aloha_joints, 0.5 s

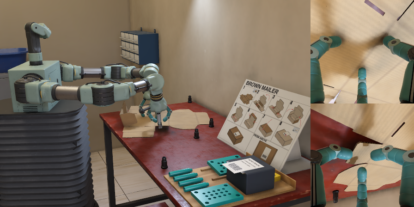R joints 90 20 -88 68 -108 88 111, 628 -60 35, 9 31 -95, -1 95 31, 34, tips 0 -27 135, 21 12 133, -21 12 132. L joints 83 25 -77 76 -139 121 68, 584 155 17, 0 -1 -100, 50 87 -1, 82, tips 0 50 147, 43 -25 147, -42 -24 147. Torso joints 181. Base. Camera 627 -1773 604, -1 96 -26, 100 1 -3
[1.448, 0.445, -1.348, 1.328, -2.433, 2.105, 1.194, 0.58, 0.000, 0.050, 0.147, 0.043, -0.025, 0.147, -0.042, -0.024, 0.147, 1.562, 0.356, -1.541, 1.179, -1.892, 1.542, 1.930, 0.24, 0.000, -0.027, 0.135, 0.021, 0.012, 0.133, -0.021, 0.012, 0.132, 0.181, 0.000, 0.000, 0.000]

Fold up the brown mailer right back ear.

[1.421, 0.445, -1.352, 1.330, -2.446, 2.080, 1.199, 0.57, 0.000, 0.048, 0.147, 0.040, -0.020, 0.148, -0.043, -0.028, 0.148, 1.624, 0.244, -1.537, 1.092, -1.872, 1.596, 1.936, 0.21, 0.000, -0.020, 0.131, 0.021, 0.012, 0.133, -0.021, 0.012, 0.132, 0.181, 0.000, 0.000, 0.000]
